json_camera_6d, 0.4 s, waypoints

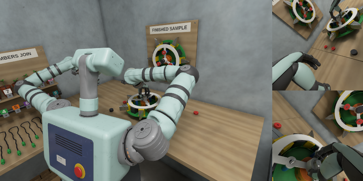R 51 42 897, 10 90 42, 69 -37 63, 24, tips 13 21 104, 20 57 105, 5 58 105. L -306 -39 1010, 11 91 40, -90 26 -35, 49, tips 13 -9 104, 20 -70 105, 5 -70 105. Base. Camera 1363, -11 -91 -41
{"right": {"position": [0.051, 0.042, 0.897], "rotation": [-0.720, -0.226, 0.656, 0.686, -0.372, 0.625], "gripper": 0.024, "thumb": [0.013, 0.021, 0.104], "index": [0.020, 0.057, 0.105], "middle": [0.005, 0.058, 0.105]}, "left": {"position": [-0.306, -0.039, 1.010], "rotation": [0.426, 0.320, -0.846, -0.898, 0.264, -0.352], "gripper": 0.049, "thumb": [0.013, -0.009, 0.104], "index": [0.020, -0.070, 0.105], "middle": [0.005, -0.070, 0.105]}, "base": [0.000, 0.000, 0.000]}

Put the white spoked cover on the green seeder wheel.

{"right": {"position": [0.051, 0.042, 0.897], "rotation": [-0.720, -0.226, 0.656, 0.686, -0.372, 0.625], "gripper": 0.036, "thumb": [0.013, 0.014, 0.104], "index": [0.021, 0.065, 0.105], "middle": [0.005, 0.065, 0.105]}, "left": {"position": [-0.305, -0.039, 1.010], "rotation": [0.426, 0.320, -0.846, -0.898, 0.264, -0.352], "gripper": 0.049, "thumb": [0.013, -0.009, 0.105], "index": [0.020, -0.071, 0.105], "middle": [0.005, -0.070, 0.105]}, "base": [0.000, 0.000, 0.001]}
